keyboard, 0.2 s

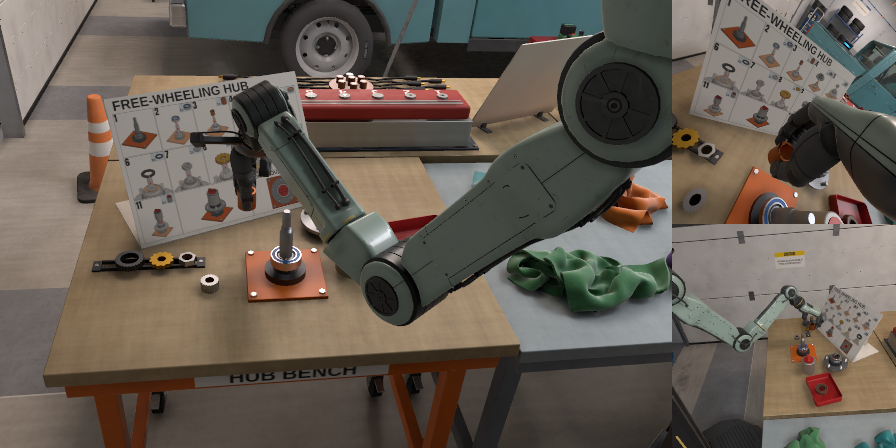R -128 624 1007, -1 100 1, -15 -1 99, 27, tips 20 31 149, 31 76 150, 8 78 150, -14 50 69. Camera 774, 4 56 83, 100 -7 0

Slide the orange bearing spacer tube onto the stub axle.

> d32 r23 s20 x15
